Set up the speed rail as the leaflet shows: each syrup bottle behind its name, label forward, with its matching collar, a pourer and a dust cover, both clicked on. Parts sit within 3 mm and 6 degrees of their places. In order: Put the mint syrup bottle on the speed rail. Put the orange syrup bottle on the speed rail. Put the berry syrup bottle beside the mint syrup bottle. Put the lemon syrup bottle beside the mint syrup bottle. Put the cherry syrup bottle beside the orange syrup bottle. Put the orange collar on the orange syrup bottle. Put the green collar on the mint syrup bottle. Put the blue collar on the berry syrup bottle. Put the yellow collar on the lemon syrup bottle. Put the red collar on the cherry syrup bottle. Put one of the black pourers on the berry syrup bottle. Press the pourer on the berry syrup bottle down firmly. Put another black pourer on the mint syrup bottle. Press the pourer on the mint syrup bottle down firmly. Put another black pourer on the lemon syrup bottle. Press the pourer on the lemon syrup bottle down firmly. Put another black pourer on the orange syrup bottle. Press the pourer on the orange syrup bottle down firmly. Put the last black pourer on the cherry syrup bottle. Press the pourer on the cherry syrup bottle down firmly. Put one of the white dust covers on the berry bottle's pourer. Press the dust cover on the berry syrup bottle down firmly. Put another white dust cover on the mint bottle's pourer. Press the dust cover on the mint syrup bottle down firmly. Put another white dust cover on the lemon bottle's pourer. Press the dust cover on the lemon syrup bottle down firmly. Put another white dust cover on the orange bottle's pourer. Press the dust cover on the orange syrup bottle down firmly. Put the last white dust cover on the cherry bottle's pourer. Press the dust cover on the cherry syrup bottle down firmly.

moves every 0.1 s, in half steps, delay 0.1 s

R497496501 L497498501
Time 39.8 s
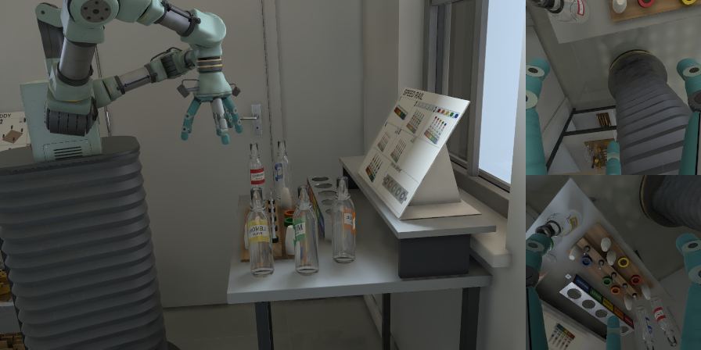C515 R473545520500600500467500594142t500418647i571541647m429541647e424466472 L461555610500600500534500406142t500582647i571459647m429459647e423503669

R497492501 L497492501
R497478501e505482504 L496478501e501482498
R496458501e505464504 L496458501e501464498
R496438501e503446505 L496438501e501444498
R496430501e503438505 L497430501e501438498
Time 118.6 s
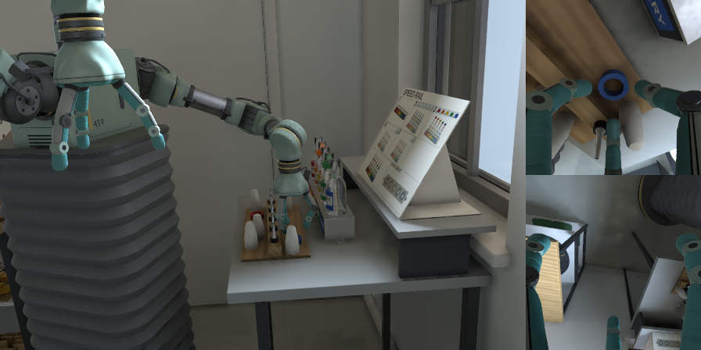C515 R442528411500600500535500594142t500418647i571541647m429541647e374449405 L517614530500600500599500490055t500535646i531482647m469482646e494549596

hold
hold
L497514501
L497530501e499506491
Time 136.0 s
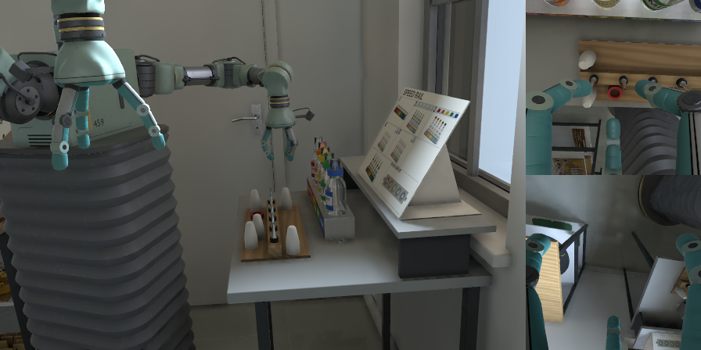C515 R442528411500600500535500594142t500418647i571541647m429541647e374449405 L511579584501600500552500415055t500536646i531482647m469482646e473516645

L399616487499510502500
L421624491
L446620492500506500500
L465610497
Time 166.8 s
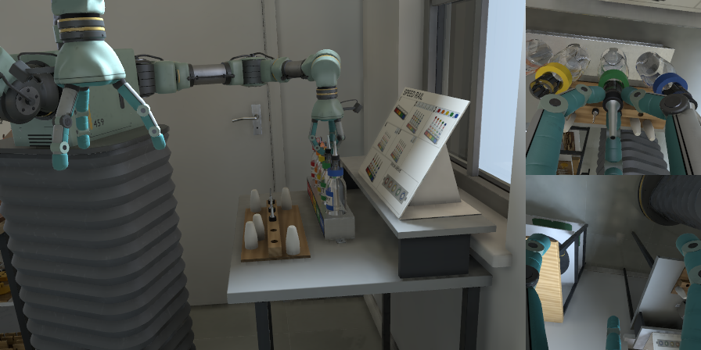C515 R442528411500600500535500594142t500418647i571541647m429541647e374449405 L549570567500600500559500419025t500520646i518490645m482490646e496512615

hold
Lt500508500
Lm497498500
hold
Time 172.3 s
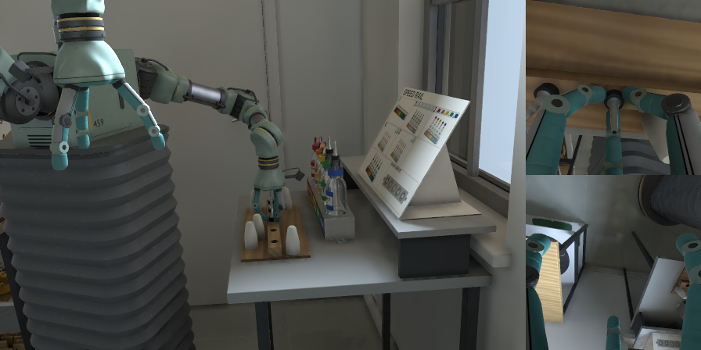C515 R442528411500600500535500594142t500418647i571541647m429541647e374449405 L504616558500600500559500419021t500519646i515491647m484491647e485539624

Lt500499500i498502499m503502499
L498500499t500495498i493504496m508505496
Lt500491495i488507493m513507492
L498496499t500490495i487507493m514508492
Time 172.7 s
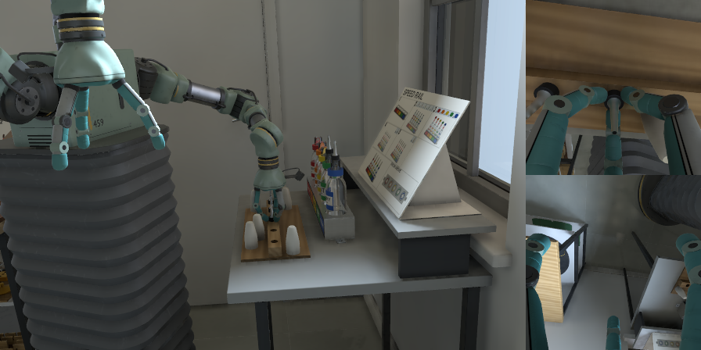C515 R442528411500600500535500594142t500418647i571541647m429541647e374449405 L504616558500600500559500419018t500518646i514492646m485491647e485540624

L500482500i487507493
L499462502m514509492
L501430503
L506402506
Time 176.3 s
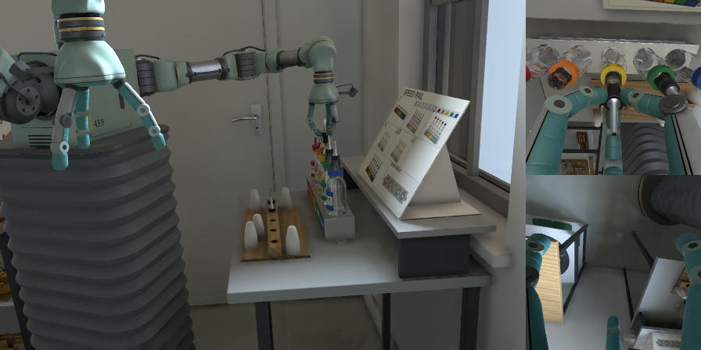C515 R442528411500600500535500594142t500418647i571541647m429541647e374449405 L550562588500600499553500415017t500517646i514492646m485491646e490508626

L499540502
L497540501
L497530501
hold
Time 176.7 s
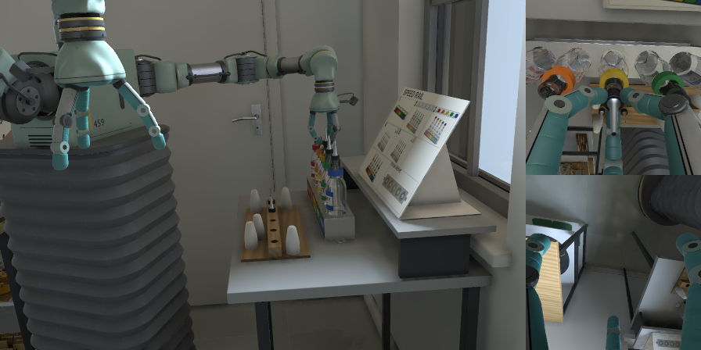C515 R442528411500600500535500594142t500418647i571541647m429541647e374449405 L550569589500600500553500415017t500517646i514492646m485491646e490511626

L498504499
hold
hold
hold
Lt500496498i493503497m507504497
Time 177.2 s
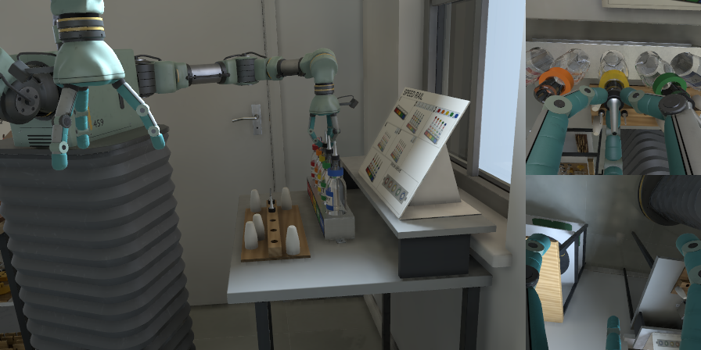C515 R442528411500600500535500594142t500418647i571541647m429541647e374449405 L550569588500600499553499415018t500518646i514492646m485491646e490512626

Lt500501500i499500500m501500500
Lt500501500i501499500m499499500
Lt500502500i502499500m498499500
Lt500503500i503498500m497498500
Lt500508500i508495500m493496500
Lt500515500i514492500m485491499
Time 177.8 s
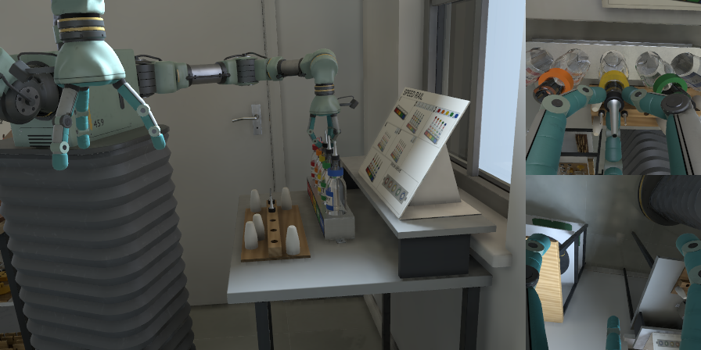C515 R442528411500600500535500594142t500418647i571541647m429541647e374449405 L550570589500600500553500415025t500521646i517490646m482489647e490512626

Lm486492499
Lm492496500
hold
L497504501m501501501
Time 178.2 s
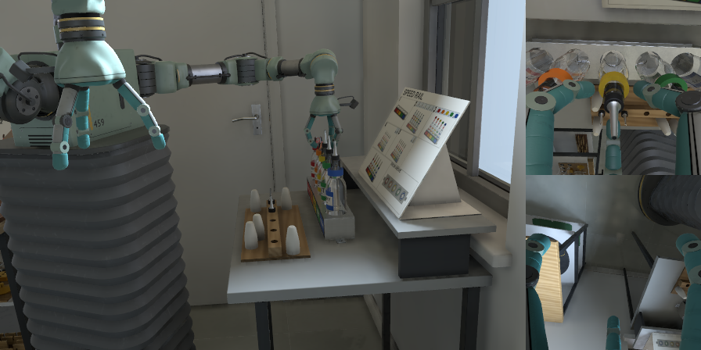C515 R442528411500600500535500594142t500418647i571541647m429541647e374449405 L550570589500600499553499415054t500535646i529483646m469482646e490512626

L498518499
L498538499
L496558499
L496566499
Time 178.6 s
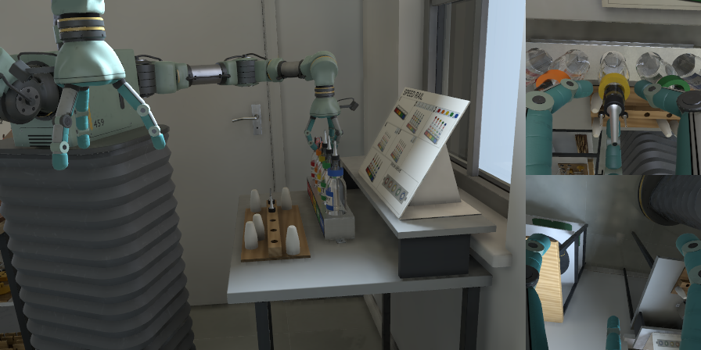C515 R442528411500600500535500594142t500418647i571541647m429541647e374449405 L550573588500600500553500415053t500535646i530483646m470483647e490514626

L496562501
L497554501
L497546501
L497534501
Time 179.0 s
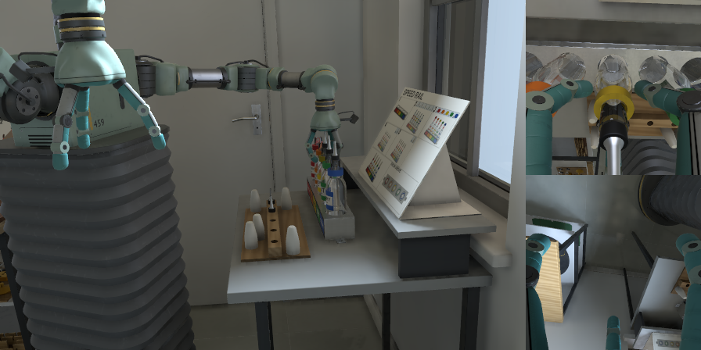C515 R442528411500600500535500594142t500418647i571541647m429541647e374449405 L550583588500600499553499415053t500535646i530483646m470483647e490518625

L495532503
L497530503
hold
hold
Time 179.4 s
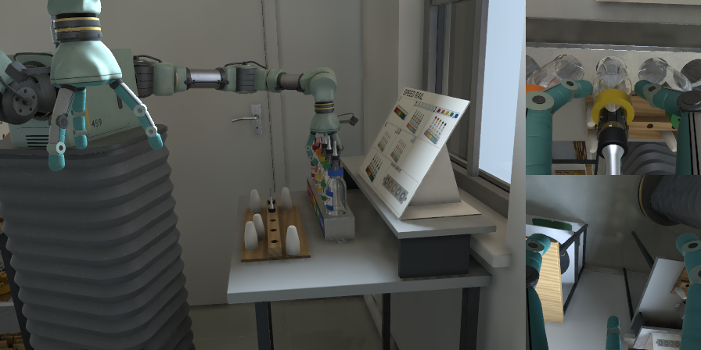C515 R441528410500600500535499594142t500418647i571541647m429541647e374449405 L550583588501600499553498415053t500535646i530483646m470483647e490519625

hold
L496536507503500503500
L496542507
hold
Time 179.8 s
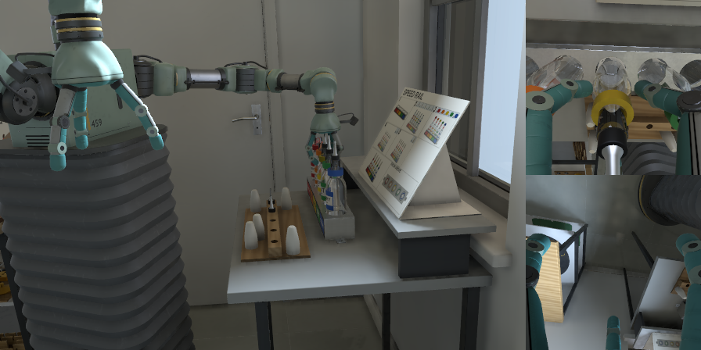C515 R441528410500600500535500594142t500418647i571541647m429541647e374449405 L550583588502600498553498415053t500535646i530483646m470483647e490519625

hold
hold
L496542505
hold
hold
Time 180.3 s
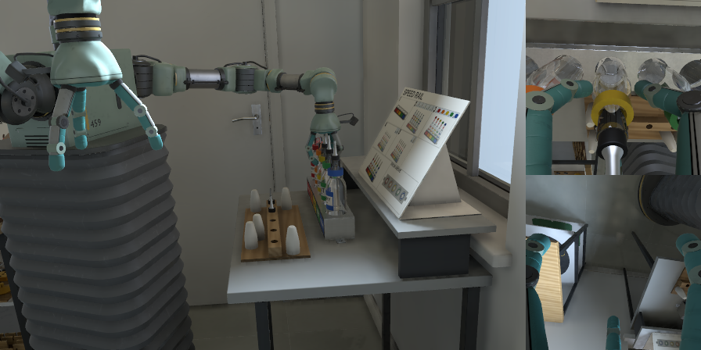C515 R441528410500600500535500594142t500418647i571541647m429541647e375449405 L550583588502600498553498415053t500535646i530483646m470483647e490519625

L496528507
L496508507
L496476507
L494440504
L489400501
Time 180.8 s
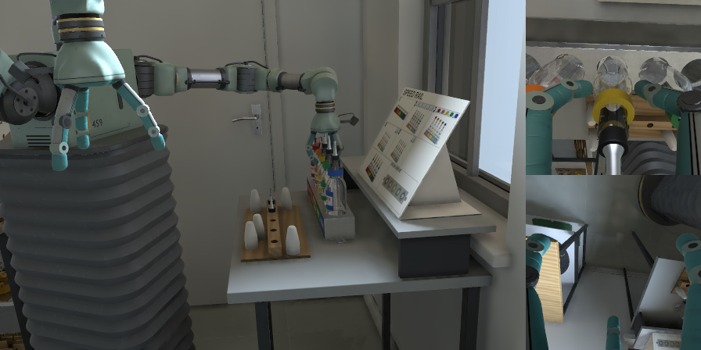C515 R442528411500600500535500594142t500418647i571541647m429541647e374449405 L551581588500600500553500415053t500535646i530483646m470483647e490517625

L475374498t500497501i497502501m504502500
L454386491t500490501m505503500
L435418485t500494500i496502500m505503500
L414472480t500494500i495503500m505503500
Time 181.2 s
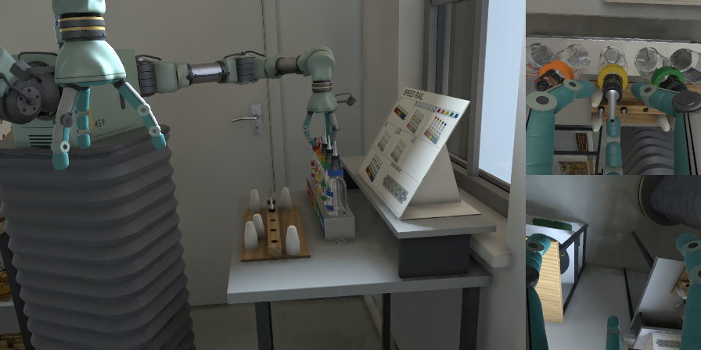C515 R441528411500600500535500594142t500418647i571541647m429541647e373449405 L545564587500600500553500415043t500528647i527484647m474485647e488509629

L399518475t500499499i498501499m501501499
L386560475t500495499i495503498m505503498
L382584474t500499500i497502500m502501500
L382598474t500497499i496502499m504502499
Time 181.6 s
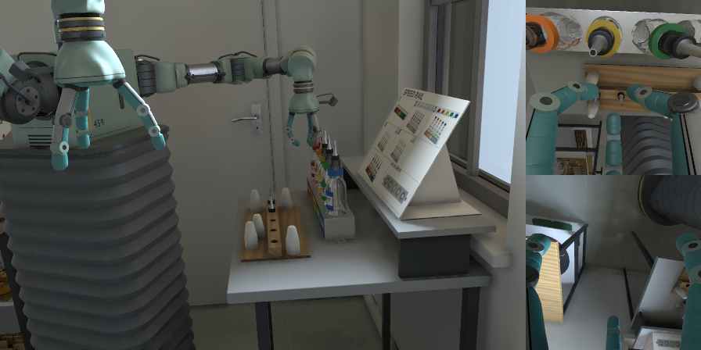C515 R442528411500600500535500594142t500418647i571541647m429541647e374449405 L530570584500600500553500415034t500524646i522487646m478488646e482513636

L385604472t500494498i492505497m508505497
L392604475t500501501i500500501m499499501
L403602476
L418592481
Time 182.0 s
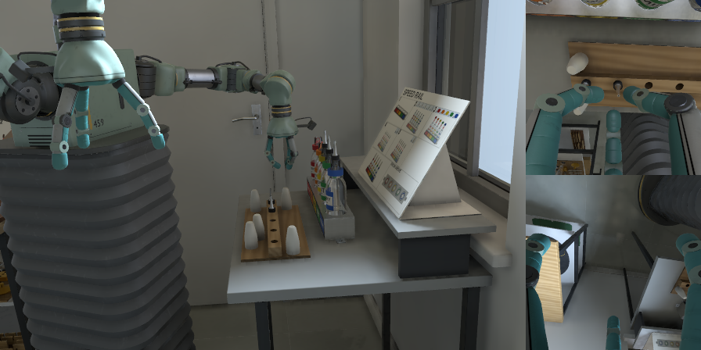C515 R442528411500600500535500594142t500418647i571541647m429541647e374449405 L513587580500600500553500415031t500524646i520488646m480488646e478519640

L435582485
L455566489
L475552494
L488532498
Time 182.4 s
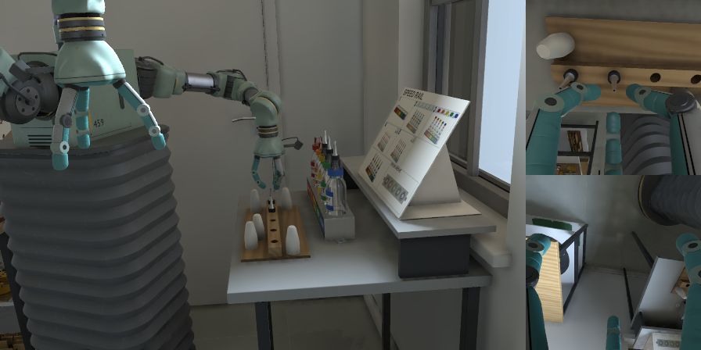C515 R442528411500600500535500594142t500418647i571541647m429541647e374449405 L505598577500600500553500415034t500525647i521488647m478487647e476525640

L494516500
hold
hold
hold
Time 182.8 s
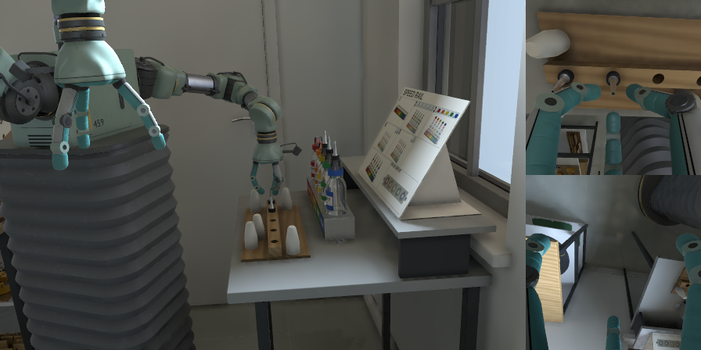C515 R442528411500600500535500594142t500418647i571541647m429541647e374449405 L504601577500600500553500415034t500525647i521488647m478487647e476526640

L498514499
L500532500
L500558500
L500572500
L497570501
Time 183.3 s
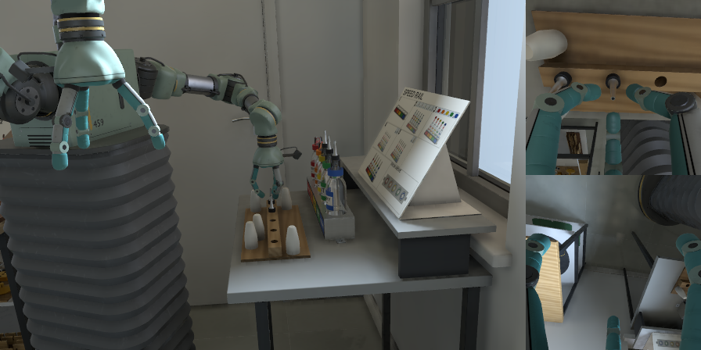C515 R442528411500600500535500594142t500418647i571541647m429541647e374449405 L504606577500600500553500415034t500525647i521488647m478487647e477529639

L498556499t500495500i496502500m504502500
L497534501t500494500i495503500m505503500
Lt500494500i495503500
Lt500494500i495503500m505503500
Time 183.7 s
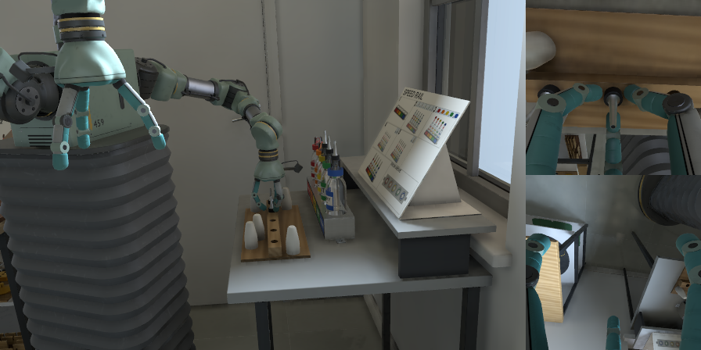C515 R442528411500600500535500594142t500418647i571541647m429541647e374449405 L504615577500600500553500415026t500520647i518490647m481489647e477532638

Lt500494500i495503500m505503500
Lt500496500i497502500m505503500
Lt500497498i496502498m503502498
Lt500493496i491505495m508505495
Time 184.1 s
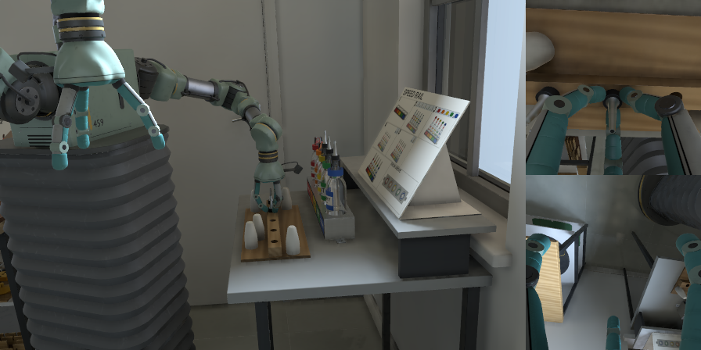C515 R442528411500600500535500594142t500418647i571541647m429541647e374449405 L504615577500600500553500415019t500517648i516491648m485491648e477532638

Lt500489494i486508492m513507492
Lt500488494i485509491m514508492
L498496499i485509492
L498482499i486509492
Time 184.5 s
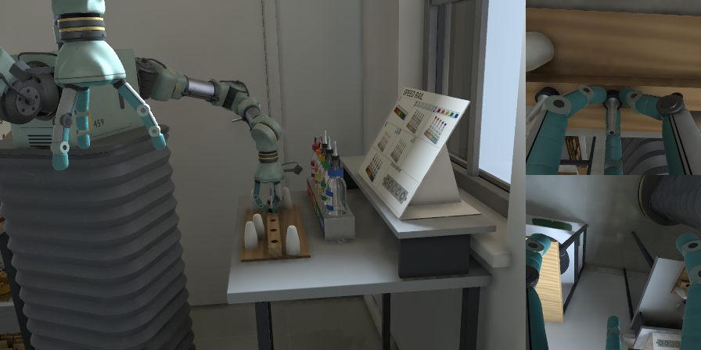C515 R442528411500600500535500594142t500418647i571541647m429541647e374449405 L504616577500600500553500415017t500516646i515491647m485492646e477532638

L498462499
L501428503
L506400506
L523376518
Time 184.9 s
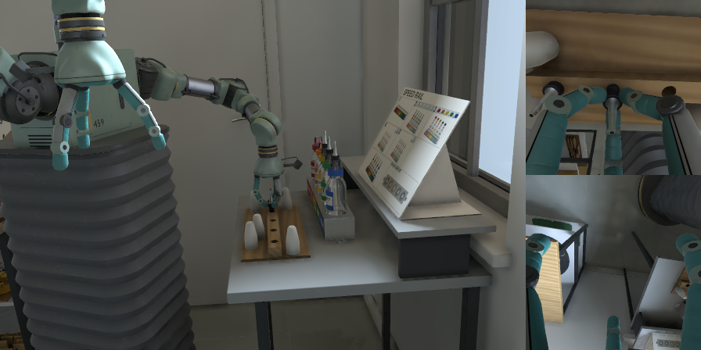C515 R442528411500600500535500594142t500418647i571541647m429541647e374449405 L505607578500600500553500415017t500516646i515491647m485492646e476529639

L542364533
L566366549
L584372559
L595384569
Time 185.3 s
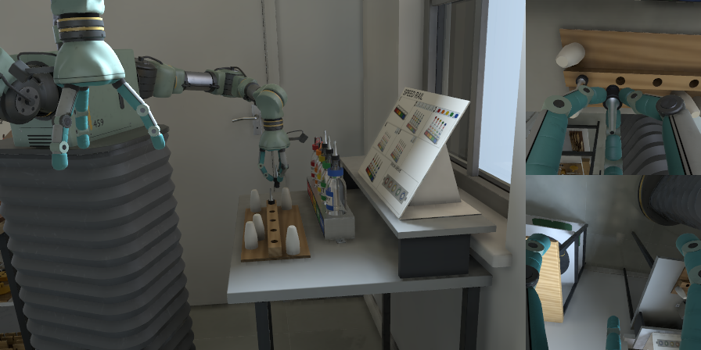C515 R442528411500600500535500594142t500418647i571541647m429541647e374449405 L513587584500600500553500415017t500516646i515491647m485492646e475520642

L604390574
L607396578
L609400578
L606408575
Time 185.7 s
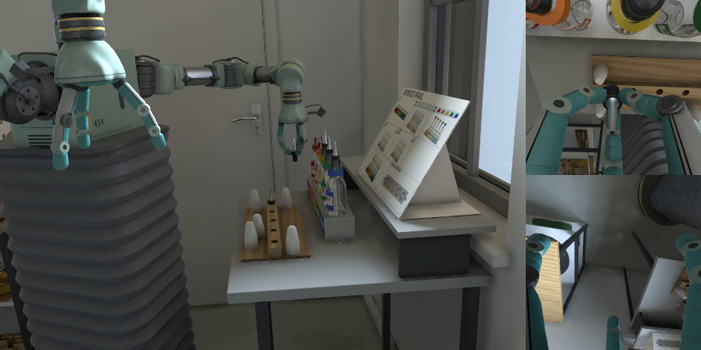C515 R442528411500600500535500594142t500418647i571541647m429541647e374449405 L530571595500600499553500415017t500516646i515491647m485492646e476513642

L603416572
L590428566
L577444555
L554472541
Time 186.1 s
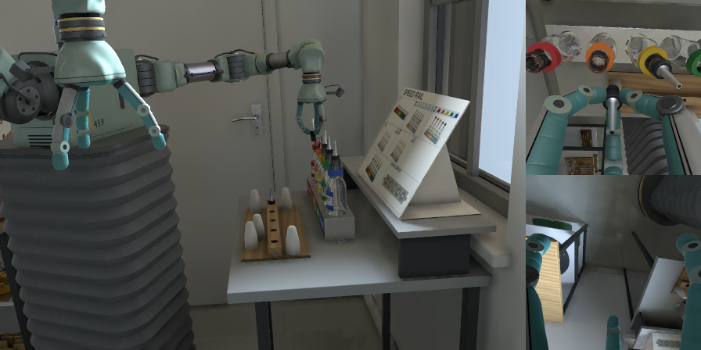C515 R442528411500600500535500594142t500418647i571541647m429541647e374449405 L545559606499600499553500415017t500516646i515491647m485492646e482508636

L534496526
L516506514
hold
hold
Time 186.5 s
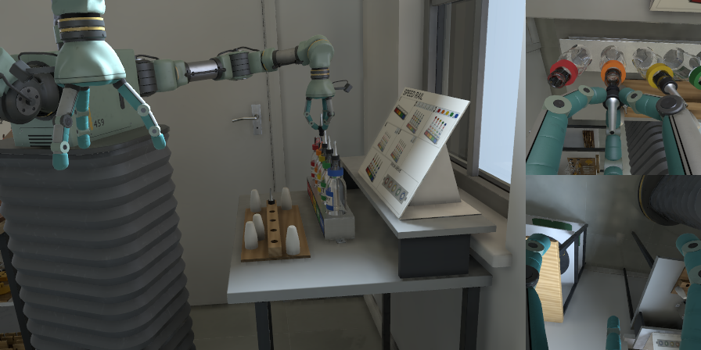C515 R442528411500600500535500594142t500418647i571541647m429541647e374449405 L550559610500600500553500415017t500516646i515491647m485492646e484507634

hold
L496498499
hold
L496506499
L495518496
L495530496
